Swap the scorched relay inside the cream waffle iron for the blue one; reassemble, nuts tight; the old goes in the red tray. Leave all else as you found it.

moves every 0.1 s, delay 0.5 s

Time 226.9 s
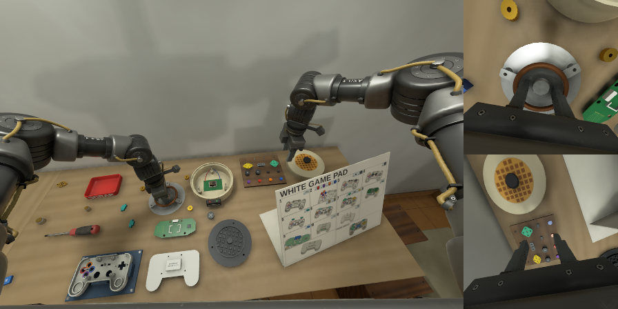C550 R557639367500600500506500400050e587542319 L428674339500600500538500407043e384565310

R464502490499499506500 L501472500501508498500e514477510
R455502488499499508500 L504465501501517497488
R446503486499499509500 L508465502502531495500
R439503485499499511500 L513470504503544493500
R436503484499499512500 L515478505505550492500e518480510
R437506483498498512500 L516487504506552492500e519484511
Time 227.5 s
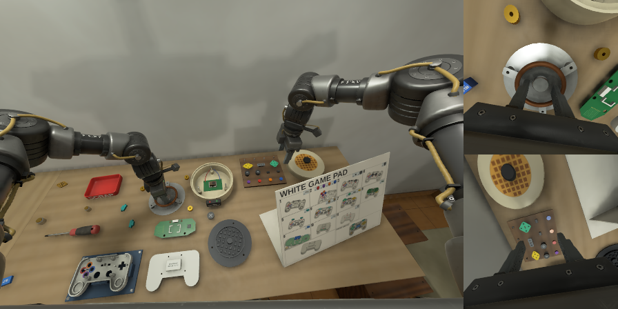C550 R552640366497600500506500400064e587543319 L428670339500600500536500407043e383563310

R436501483499498512500 L517487504509552492500e517493510
R436502484499499512500 L516490504510553491500e514501509
R441506486499499510500 L515493505512552492500e516500510
R449510490499499508500 L516495507514551492500e520496512
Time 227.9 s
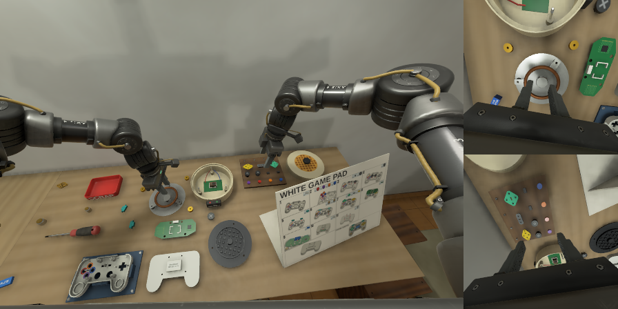C550 R531641362483599499508500400064e583547320 L433657340509600501490502401031e381553307

R461517493500499506500 L517496507515550493500e519499512
R471522495500500505500 L518497507517550493500e515505510
R481523496 L518496506519550493500e514505509
R488519497 L518496506520549493500e516502510
